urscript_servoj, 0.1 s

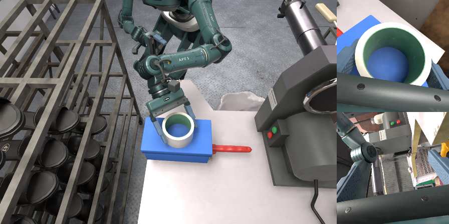R joints 21 3 -67 107 -118 27 -127, 256 255 102, -1 100 0, 0 0 -100, 110. L joints 63 62 -44 78 19 -97 -108, 522 635 197, 18 78 -60, 97 -24 -2, 94. Torso joints 271. Camera 710 829 730, -33 -43 -84, -74 67 -4
servoj([0.3659, 0.0454, -1.1611, 1.8635, -2.0608, 0.4771, -2.2146]) # right
rq_move(0) # right
servoj([1.0921, 1.0777, -0.7656, 1.3626, 0.3296, -1.6952, -1.8922]) # left
rq_move(38) # left
set_torso([0.271])

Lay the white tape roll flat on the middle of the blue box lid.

rq_move(14) # left
